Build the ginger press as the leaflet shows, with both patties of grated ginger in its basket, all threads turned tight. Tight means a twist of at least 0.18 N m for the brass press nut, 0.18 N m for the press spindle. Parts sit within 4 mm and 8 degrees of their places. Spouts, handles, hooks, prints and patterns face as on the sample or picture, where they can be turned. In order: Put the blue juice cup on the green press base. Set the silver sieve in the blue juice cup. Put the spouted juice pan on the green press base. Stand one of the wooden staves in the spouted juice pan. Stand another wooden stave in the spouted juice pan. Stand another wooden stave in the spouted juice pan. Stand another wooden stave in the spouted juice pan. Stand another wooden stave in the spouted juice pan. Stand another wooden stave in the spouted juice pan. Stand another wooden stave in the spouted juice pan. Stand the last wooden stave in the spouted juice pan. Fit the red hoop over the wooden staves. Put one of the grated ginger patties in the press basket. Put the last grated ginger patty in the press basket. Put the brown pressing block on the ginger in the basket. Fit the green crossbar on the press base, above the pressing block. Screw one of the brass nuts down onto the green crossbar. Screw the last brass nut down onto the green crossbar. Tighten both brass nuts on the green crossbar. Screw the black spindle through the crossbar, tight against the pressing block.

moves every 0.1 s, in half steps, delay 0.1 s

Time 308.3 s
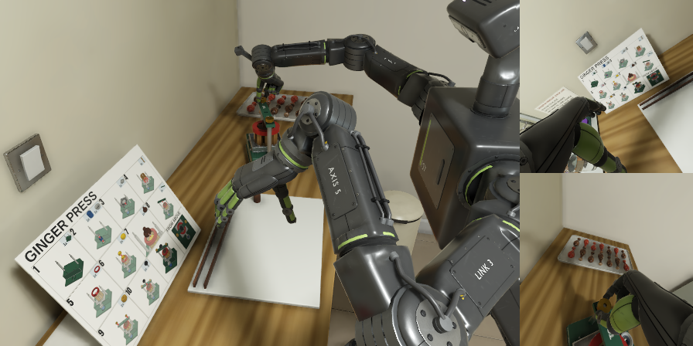C532 R501631585476595517558500582011t517529624i515565625m507545562r490542556l478542551e574580546 L501606383499600500600501491096t515512623i521394624m504394625r487393622l472396602e544592314

hold
Rt498518494i503482494
Rt499506499i501494499
Rt500499500i500501500
Rt500497500i500503500
Rt500496500i500505500
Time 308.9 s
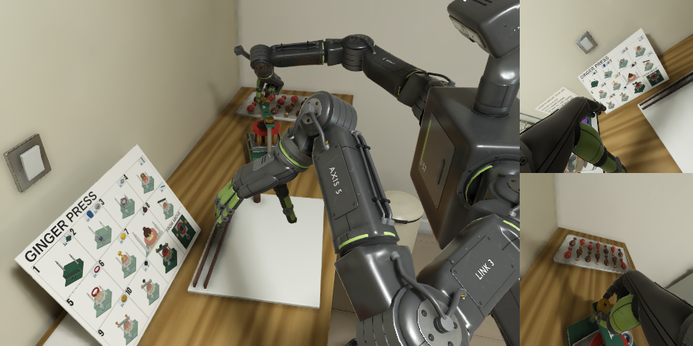C532 R501631585476596517559500581014t518527625i515567625m507545562r490542556l478542551e574580546 L501606383499600500600501491096t515512623i521394624m504394625r487393622l472396602e544592314

Rt498493500i500507500m500499505r500500503l500499501
Rt498494500i500505500m500499506r500499504l501498505
Rt498496500i500502500m499501507r500500505l500499504
R501498497500498500500m499500506r500500504l500499503
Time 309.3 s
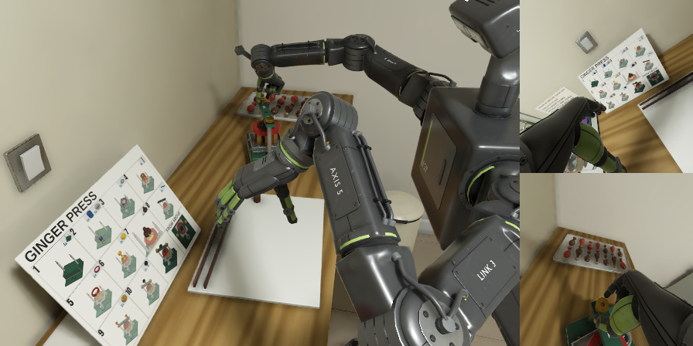C532 R502631585476596517559500581023t516521624i515573625m507544567r490542559l478540554e574580546 L501606383499600500600501491096t515512623i521394624m504394625r487393622l472396602e544592315

R502496499499486498500t499500500m500500505r500500503l500500502e511494504
R503496501498468496500m500500502
R503496501496442493500m500500502r500500502l501500502
R501496502495420489500r500500502
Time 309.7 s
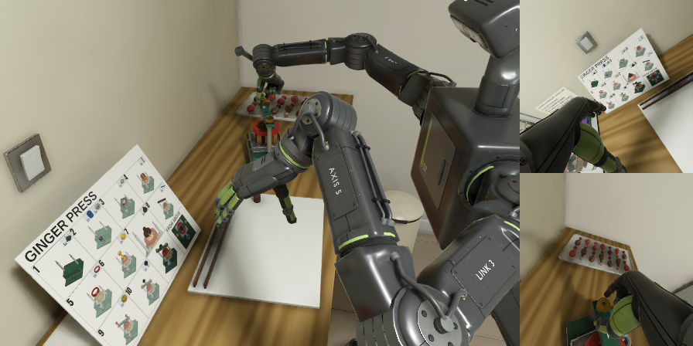C532 R501631585476596512544500590024t515520624i515573625m506544572r490542563l478540557e580580549 L501606383499600500600501491096t515512623i521394624m504394625r487393622l472396602e544592315

R499494503497406486500l500500502e565508526
R498496501500398482500m500500501l500500502
R497496499504394482500r500499501
R496496497510396484500
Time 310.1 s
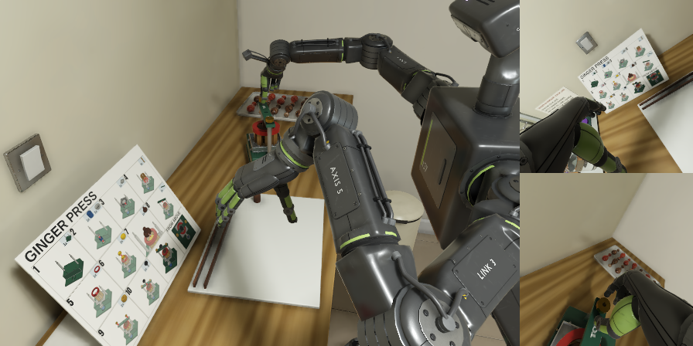C532 R501631585486599496473500596023t515520624i515573625m506544574r490542565l478540559e593583554 L502606383499600500600501491096t515512623i521394624m504394625r487393622l472396602e544592315

R498498496512400485500
R498496496513408487500r500499501
R500496496517408489500e507500501
R501496493522406491500
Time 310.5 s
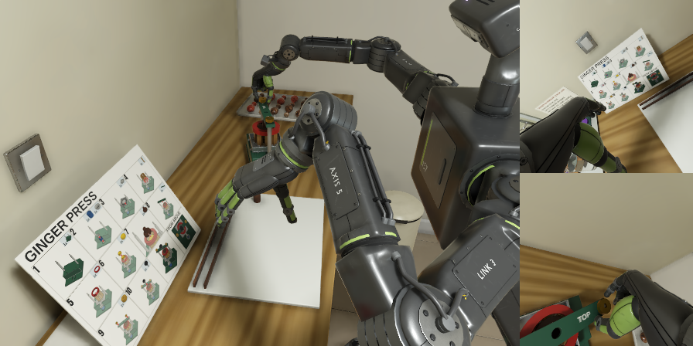C532 R501631585499600500415499553023t515520624i515573625m506544574r490540566l478540559e597585555 L501606383499600500600501491096t515512623i521394624m504394625r487393622l472396602e544592314

R503496492528406493500
R505498493528408497500
R506498495528408502500
R508500494526410507500
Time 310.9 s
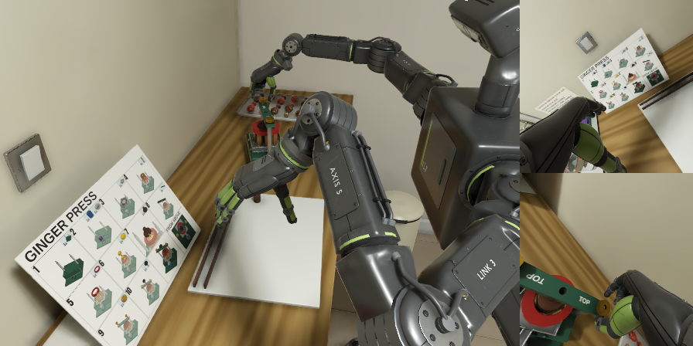C532 R501631584496598520401499486023t515520624i515573625m506544574r490540566l478540559e597587555 L501606383499600500600501491096t515512623i521394624m504394625r487393622l472396602e544592315

R509500495522420509500
R507498496516440510500
R504496496511464508500
hold
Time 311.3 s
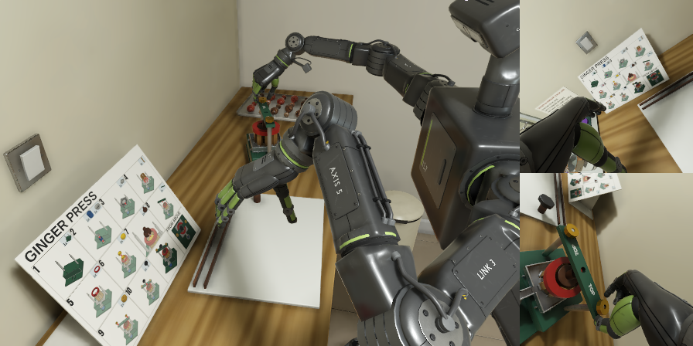C532 R501631584477593527421498438023t515520624i515573625m506544574r490540566l478540559e596589555 L501606383499600500600501491096t515512623i521394624m504394625r487393622l472396602e544592315

hold
hold
R504500500501498497500t500505500i500495500
R507500501500498496500
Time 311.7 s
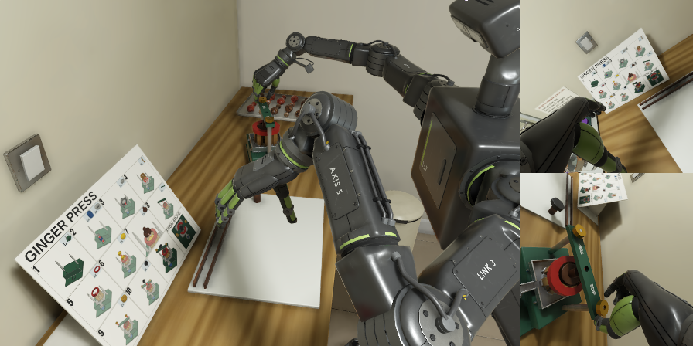C532 R501631584476593528424499435022t515521624i515573625m506544574r490540566l478540559e596589555 L501606383499600500600501491096t515512623i521394624m504394625r487393622l472396602e544592314

R504500500t500505500i500495500
R504498498499502498500t500504500i500495500
R501496497496512497500t500504500i500495500
R499496498494526496500t500504500i500499500e500488500
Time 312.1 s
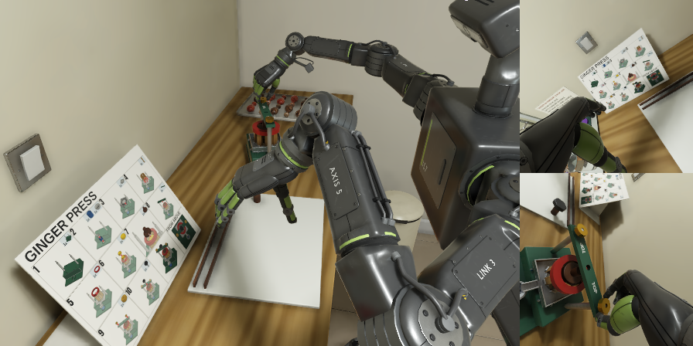C532 R502631585479594527422500438014t515527624i515567626m506544574r490540566l478540559e595589555 L501606383499600500600501491096t515512623i521394624m504394625r487393622l472396602e544592315

R497496499487550493500t500502500
R498494501482570491500t501508498i501491498m500500499r500500499l501500499
R498496501478582493500t501516495i502481494m500500497r500500497l501500498
R496496502478588496500t502518494i503478493l501500497
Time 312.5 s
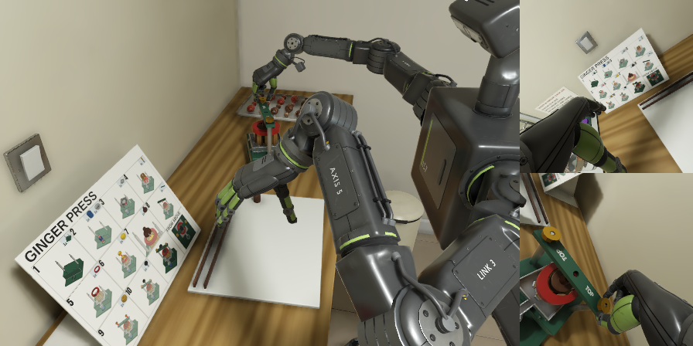C532 R501631585496598521402500481011t515529624i515567626m506544573r490540565l479540559e596586555 L501606383499600500600501491096t515512623i521394624m504394625r487393622l472396602e544592315

R499496503476590501500m500500497r500500497
R502496504476592506500t502519494i503479493m500500497r500500497l501500498
R504496504478592509500m500500497r500500497l501500498e499488498
R504496503480592510500i503478493m500500497r500500497l500500498
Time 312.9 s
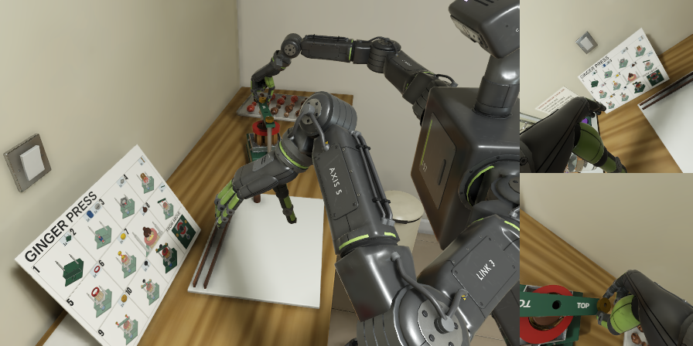C532 R501631585501600502412500547011t515529624i515566625m506544569r490540562l479540556e597585555 L501606383499600500600501491096t515512623i521394624m504394625r487393622l472396602e544592315

R505496502486592512500t503521493i504477492m500500497r500500497l500500498
R507496501488594513500t503522493m500500497l500500498
R506496499492592515500m500500497r500501497l500501498
R505498497497592515500m500500497l500501498e460482487
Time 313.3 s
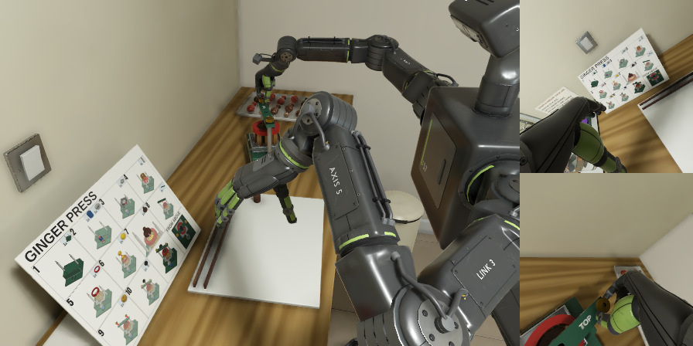C532 R501631585490599495462500593011t516528624i515565625m506544565r490540559l479540553e593583554 L501606383499600500600501491096t515512623i521394624m504394625r487393622l472396602e544592315

R507496496499592516500
R506496495499592516500
R504498496503588514500m500501499r500501499l500501499
R504496496505580513500e435488470
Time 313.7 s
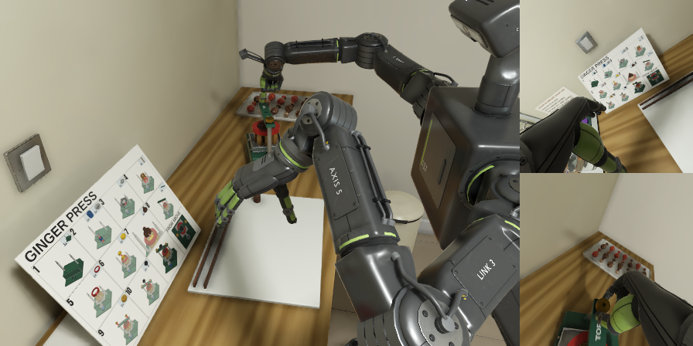C532 R501631585478597506528500596011t516528624i515564625m506544563r490541557l478541552e582580550 L501606383499600500600501491096t515512623i521394624m504394625r487393622l472396602e544592315

R504496496505562511500
R503496496504540504500t501517495i502484495r500501500
R504496498501520502500t501506499i501495499r499500500
R504496498t500499500i500501500r500499500
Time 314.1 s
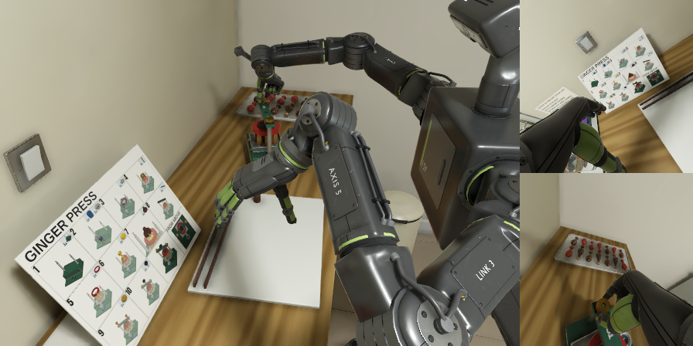C532 R501631585477596516558500581013t515527624i515564625m506545563r490542556l478542551e574579545 L501606383499600500600501491096t515512623i521394624m504394625r487393622l472396602e544592315

Rt500497500i500503500r500499500
Rt501496500i500505500
Rt500494500i500508500m500499505r500499502l500500503
Ri500506500m500498507r500499506l501498505
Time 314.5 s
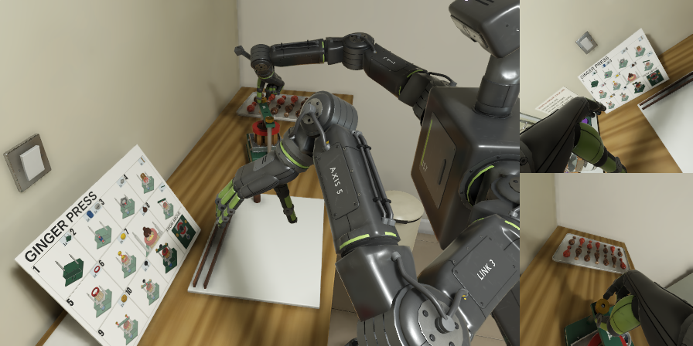C532 R502631585477596516559500581020t516523625i515570625m506545564r490540557l478542551e574579545 L501606383499600500600501491096t515512623i521394624m504394625r487393622l472396602e544592315

Rt500497500m500499508r500499505l500499503
Rm500500506l501498505
Rt500501500m500500505r500501504
Rl501499504
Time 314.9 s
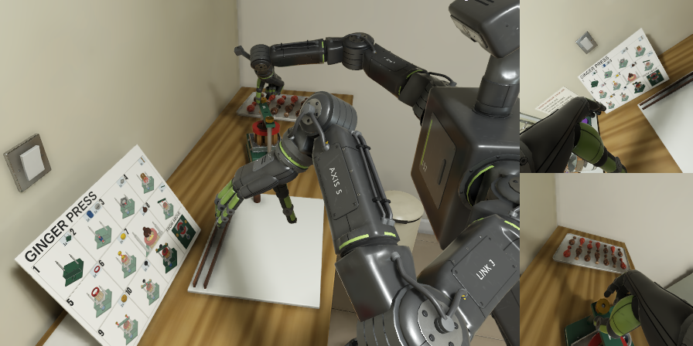C532 R502631585477596516558500581024t515520625i515573625m506543572r490540562l479539557e574579545 L501606383499600500600501491096t515512623i521394624m504394625r487393622l472396602e544592315

Rr500501503l500500502
Rr500500502
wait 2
R502498499499486498500
R502496499498468496500
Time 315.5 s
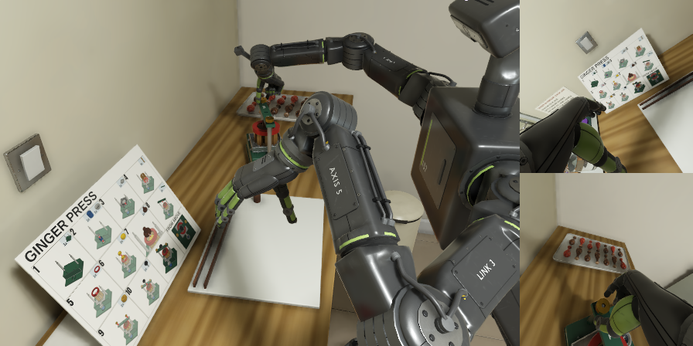C532 R501631585477596516557500582023t515521625i515573625m506543574r490540566l479539559e575579546 L501606383499600500600501491096t515512623i521394624m504394625r487393622l472396602e544592315

R503496501496442493500
R502496504495418491500e565506530
R499496503498404487500
R497496499502400486500
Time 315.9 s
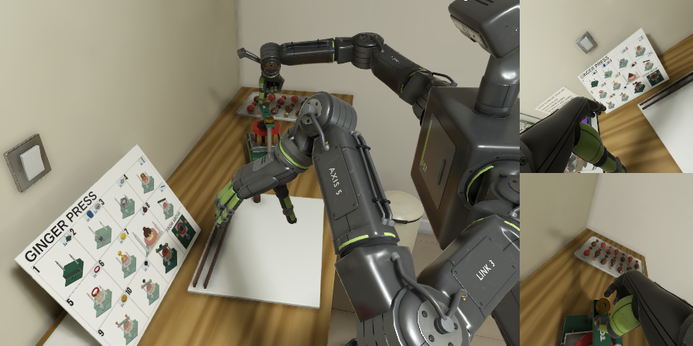C532 R501631585479598502511500599023t515521625i515573625m506543574r490540566l479539559e588581552 L501606383499600500600501491096t515512623i521394624m504394625r487393622l472396602e544592315

R496498497505398484500
R496498497510400484500
R498496496512404485500e523504506
R500496496513406487500
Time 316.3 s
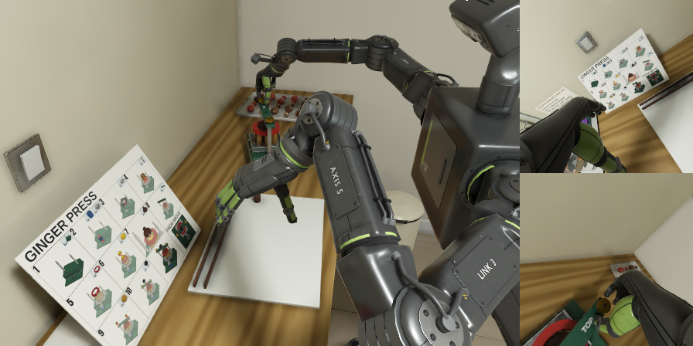C532 R501632585493600497440498580023t515521625i515573625m506543574r490540566l479539559e596584555 L501606383499600500600501491096t515512623i521394624m504394625r487393622l472396602e544592315

R502496495517408489500
R504498494524408490500
R505498493528408493500
R505498493528406497500
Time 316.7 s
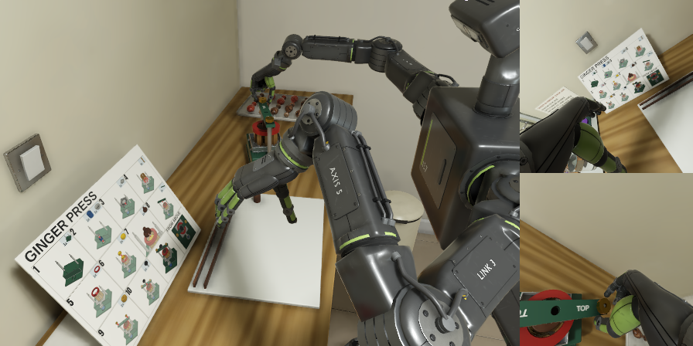C532 R501631585500600510403498522023t515521625i515573625m506543574r490540566l479539559e598586555 L501606383499600500600501491096t515512623i521394624m504394625r487393622l472396602e544592315

R508498494528408502500
R509498495528410506500
R509498495524416508500t500506500i500495500
R506498495518438509500e492502497
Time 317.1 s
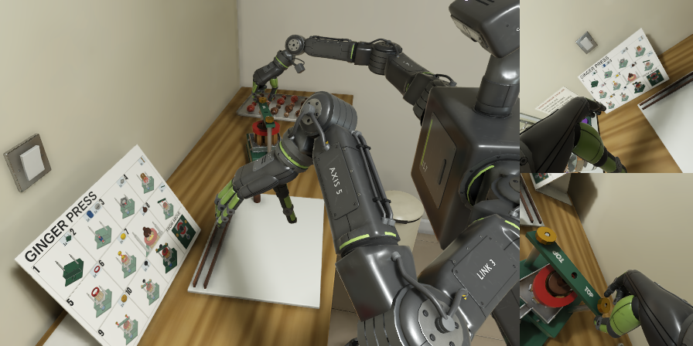C532 R502631585485595526410498456023t515521625i515573625m506543574r490540566l479539559e597588555 L501606383499600500600501491096t515512623i521394624m504394625r487393622l472396602e544592315

R504498496511464508500t500506500e493496499
R504496498506484504500t500505500i500495500
R503496496502498499500t500505500i500495500
R501496497496514496500t500501500i500498500
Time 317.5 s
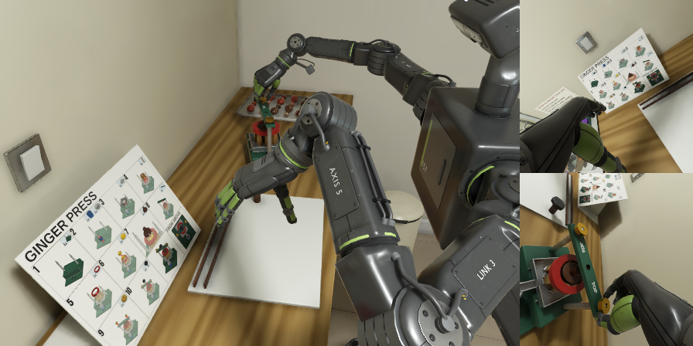C532 R502631585475593528424499435014t516527625i515568626m507543574r490540566l479539559e597588555 L501606383499600500600501491096t515512623i521394624m504394625r487393622l472396602e544592315

R499498498490530494500t500507498i501494498r500500499
R497498499485554492500t501514495i502487496m500500497r500500497l500500498
R496496502480572492500t501520493i502482494l501500497
R496494502478582496500t502512496i501489497m500500497r500500497
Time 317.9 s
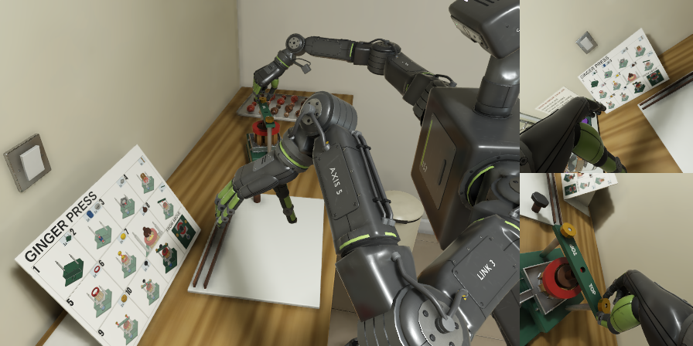C532 R501632585488596525408498461011t515529624i516566625m507543573r490540564l479539558e597587555 L501606383499600500600501491096t515512623i521394624m504394625r487393622l472396602e544592315

R496494502474588497500t502509498i501491498m500500497r500500497l501501497
R499494503474590502500m500500497
R499494503474590506500m500500497r500500497l500500498e495484498
R502496504476592510500m500500497r500500497l500500498
